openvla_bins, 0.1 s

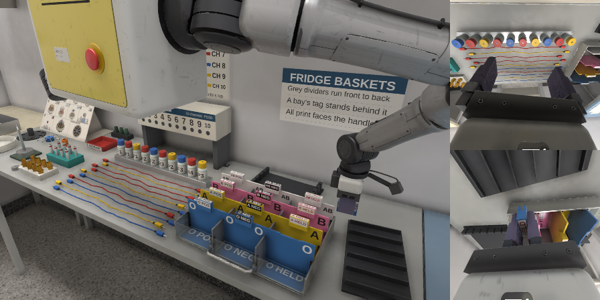R 324 151 791, 2 91 42, -45 38 -81, 12. L -254 -197 1161, 9 90 42, 75 21 -62, 94. Base. Camera 609, -1 -91 -41

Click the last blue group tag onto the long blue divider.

112 128 120 129 130 127 1 128 128 128 128 128 128 255 128 128 128
